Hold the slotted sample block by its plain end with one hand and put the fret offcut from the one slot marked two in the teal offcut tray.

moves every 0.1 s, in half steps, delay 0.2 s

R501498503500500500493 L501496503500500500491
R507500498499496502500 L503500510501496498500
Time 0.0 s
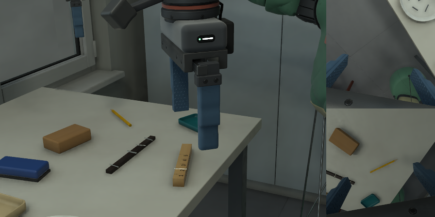C521 R444558542500600500479500598110e495521657 L506556379500600500479500598110e631520364

R517506489499492504486 L502508520501492496489
R533516478497484508500 L502520537500484494500
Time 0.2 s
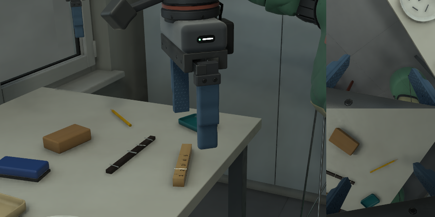C521 R444558542500600500479500598110e495521657 L506556379500600500479500598104e631520364

R549526464497476509493 L500530555501476490492
R558532455495470513500 L500540568504470489500e458486511
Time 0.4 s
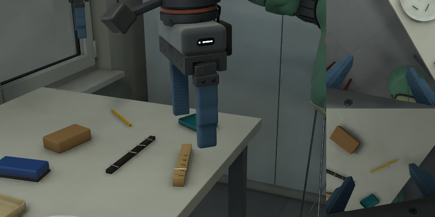C521 R446559540498600500475500597096e495521657 L506558381502600501475500597093e630520364

R562534450495466513492 L498544573507466487491e456484512
R567536447493464513500 L498546578507464487500
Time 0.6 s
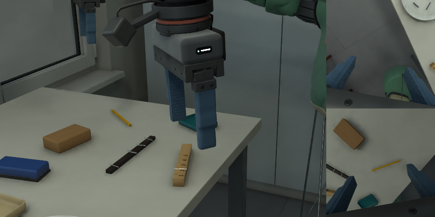C521 R452562536494600498466500594089e495522657 L506562387506600502465500594085e628519364

R568536445492464512493e488520481 L498544578507466487492e451510506
R568536445491466514500 L500544578508466488500e452520504
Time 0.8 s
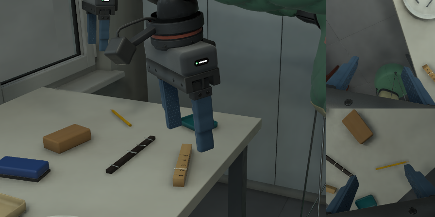C521 R458566530490599495454499589081e494524656 L506567395510599505453500589076e625518365

R571536444489466513493 L500548578511464487491e453512507
R570536444490464511500 L499546580512464489500
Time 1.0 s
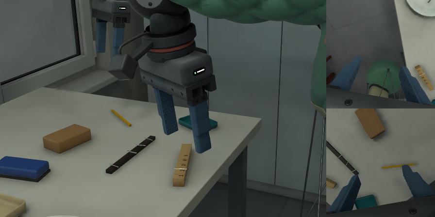C521 R465571525486599491443500582074e493525655 L505572403514599509443501582068e621518366

R570536446488464511493 L497546582512464489492
R568538445488464511500 L497544582512466489500e458520504
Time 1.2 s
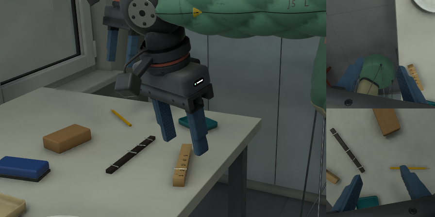C521 R472575519483597485433500575067e492527653 L505577411517598515433500574059e618520366

R568538445488464509495 L497544580512466489494e461532501
R571540442487464508500 L499546580513464492500
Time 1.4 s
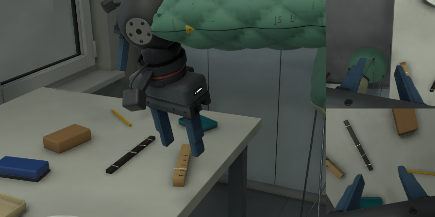C521 R480579513482596479424500565060e491530651 L504582419518596521424500565051e615520366

R568540445485466507500 L499546580513464494500
R570544446485464507500e485548469 L499544582515464495500
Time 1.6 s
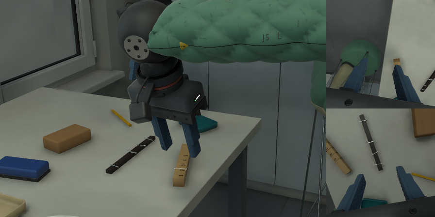C521 R487583507482595473416499555055e490533649 L503587427519595527417501555045e612523366

R569548450485464505500e487548472 L499542582515464495500
R561552454485466505500 L502542579514466496500e478516503
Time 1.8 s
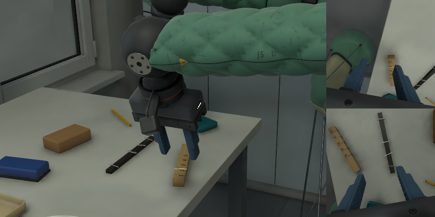C521 R494588501483592466410500544055e488537646 L503592435517593533410501544045e610526366

R552556461486468504500 L504538573514468496500e480512503
R540552470489472502500 L503532563513474498500
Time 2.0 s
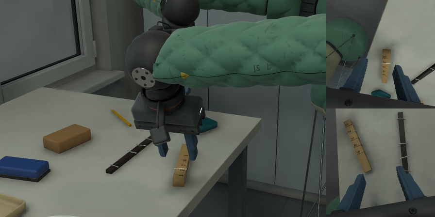C521 R501593496486590459405500532055e487541643 L503597444514591540405501532045e608527367

R525540483491480501500 L501522545509480499500
R513520494494490500500 L501510526506488500500
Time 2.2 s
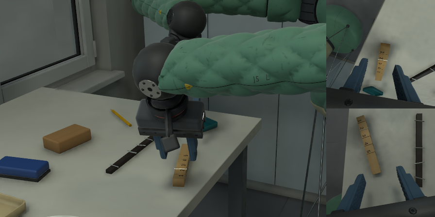C521 R506599492490588454402500521055e486546641 L503602451511588546402501521045e607528367

R506508500
hold
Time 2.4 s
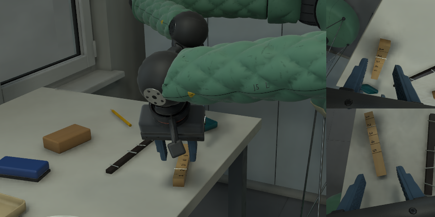C521 R508603490493587451401500515055e486551640 L503604455508587549401501515045e606529367

hold
hold
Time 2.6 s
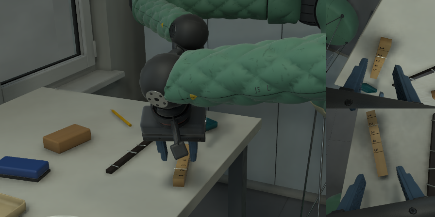C521 R508604490493587450401500514055e486553641 L503604455507586550401500514045e606530366

hold
R501496503
R501494503 L501494504
R503494503 L502492505
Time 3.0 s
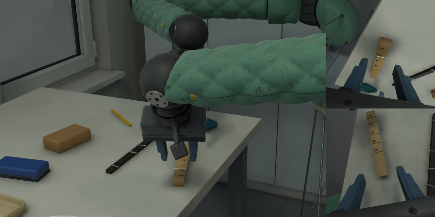C521 R508604490493587450401500515055e486553641 L503604455507586550401500514045e606530366

hold
R501496503
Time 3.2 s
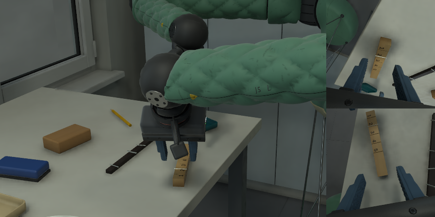C521 R508604490493587450401500515055e486553641 L503604456507586550401500514045e606530366

hold
R501500503 L501498503499500502496
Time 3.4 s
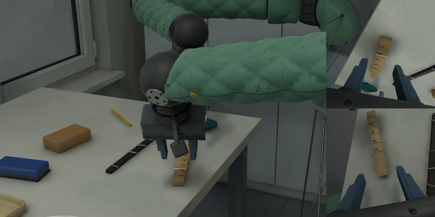C521 R508603491493587450401500515055e486553641 L503603456507586550401500514045e606530366

R501514496 L501504504
R500528489 L501512509498500499491
R498542480 L502524513
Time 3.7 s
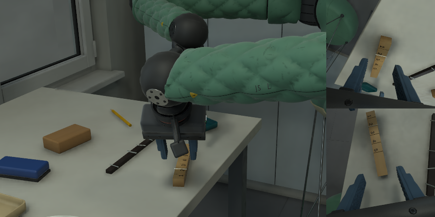C521 R508603491493587450401500515055e486553641 L503604456507587550401500514045e606530366

R497548478499502502500 L503530516500502500500
R498542480 L503528516e476506507
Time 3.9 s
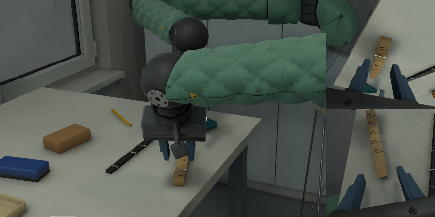C521 R508607489493587450401500515055e485555640 L503605456507587549401500514036e606530367

R499528485 L504518514
R500510494500500500500
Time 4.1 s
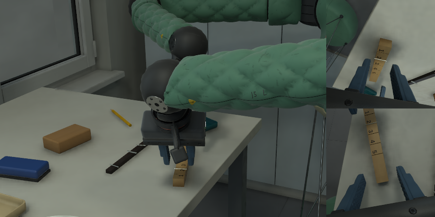C521 R507612487493587450401500515055e485558637 L503608458508587549401500515036e604531367

L502500505
hold
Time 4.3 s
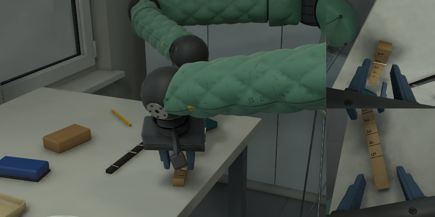C521 R507615485492586450401500515055e484560635 L503611459508587549401500515036e603531367

R501496503500500500460
R501498503500500500460
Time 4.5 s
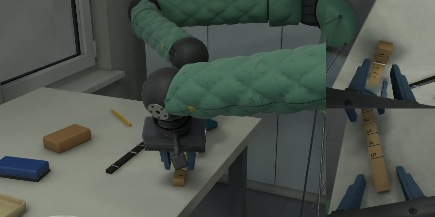C521 R507616485492587451401500515055e484560634 L503611460507587549401500515036e603531367

R501498503500500500460
R502498501500500500460
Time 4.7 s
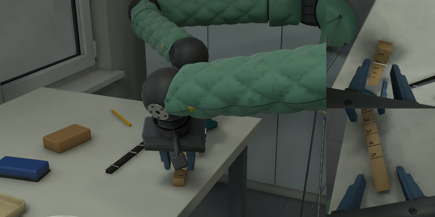C521 R507616485492587451401500515055e484560634 L503611460507587549401500515036e603531367

R502496501500500500473
hold
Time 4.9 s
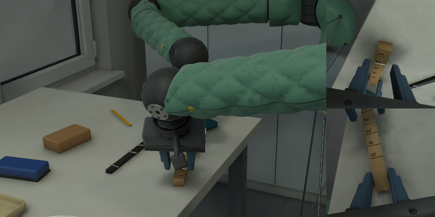C521 R507616485492587451401500515021e484561635 L503611460507587549401500515036e603531367

R501496503
hold
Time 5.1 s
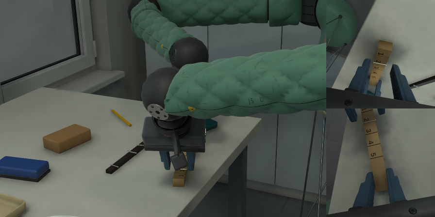C521 R507616485492587451401500515021e484560634 L503611460507587549401500515036e603531367

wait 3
L502502505
L504508508
L505512510
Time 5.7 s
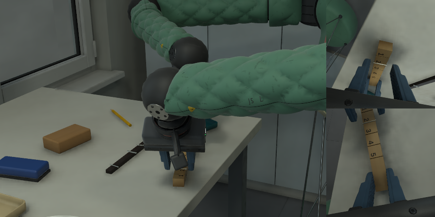C521 R507616485492587451401500515021e484560634 L503611460507587549401500515036e603531367

L505510510
L504504506
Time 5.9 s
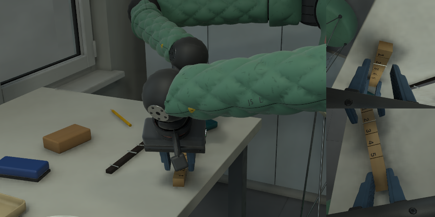C521 R507616485492587451401500515021e484560634 L503612460507587549401500515036e602531367

L503500503
hold
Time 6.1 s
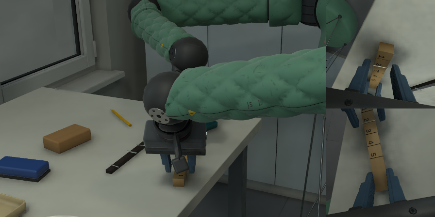C521 R507616485493587451401500515021e484560634 L504614461507587549401500515036e602532367

L501498503500500500496
hold
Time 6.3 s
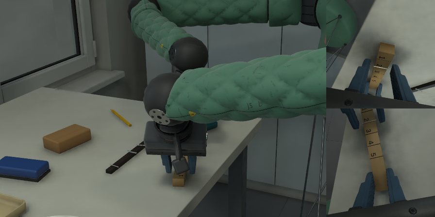C521 R507616485493587451401500515021e484560634 L504614461507587549401500515036e602532367

L501496503500500500496
hold
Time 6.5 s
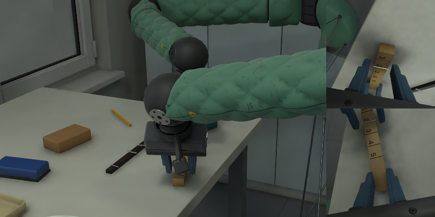C521 R507616485492587451401500515021e484560634 L504614461507587549401500515032e602532367

L502496501500500500496
hold
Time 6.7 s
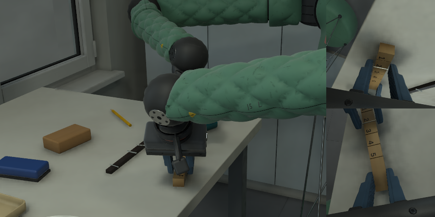C521 R507616485493587451401500515021e484560634 L504614461508587549401500515028e602532367

L501498503500500500496
hold
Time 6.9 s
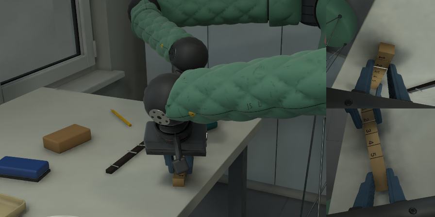C521 R507616485493587451401500515021e484560634 L504614461508587550401500515024e602532367

L501496503
hold
hold
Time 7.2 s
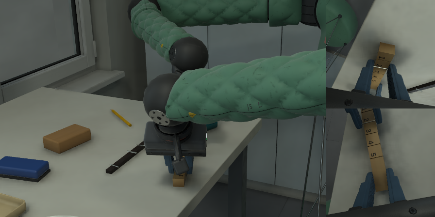C521 R507616485493587451401500515021e484560634 L504614461508586550401500515024e602532367

L502494501
L502488501
L501480503
L503472503497500501500
